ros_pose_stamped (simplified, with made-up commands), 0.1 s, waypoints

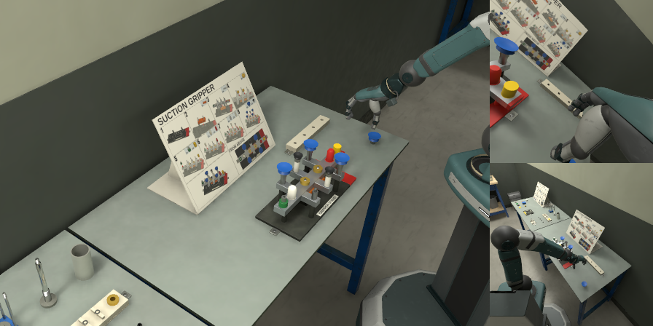R 282 -342 960, 1 -1 -100, 51 -86 1, 70, tips 15 5 124, 24 90 125, 7 89 126. Base. Camera 1161 869 1906, -29 -73 -62, -94 34 5
pose: {position: {x: 0.2821, y: -0.3419, z: 0.9600}, orientation: {x: 0.964, y: 0.266, z: 0.002, w: 0.005}}
gripper: {position: 0.0698}
thumb: {thumb_x: 0.0148, thumb_y: 0.0047, thumb_z: 0.1244}
index: {index_x: 0.0241, index_y: 0.0895, index_z: 0.1252}
middle: {middle_x: 0.0067, middle_y: 0.0895, middle_z: 0.1255}
base: {forward: 0.0000, left: 0.0000, turn_left: 0.000}

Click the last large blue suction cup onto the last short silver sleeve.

pose: {position: {x: 0.2074, y: -0.3774, z: 0.9198}, orientation: {x: 0.978, y: 0.208, z: 0.000, w: 0.001}}
gripper: {position: 0.0700}
thumb: {thumb_x: 0.0149, thumb_y: 0.0044, thumb_z: 0.1246}
index: {index_x: 0.0241, index_y: 0.0896, index_z: 0.1256}
middle: {middle_x: 0.0067, middle_y: 0.0897, middle_z: 0.1255}
base: {forward: -0.0003, left: 0.0000, turn_left: 0.000}
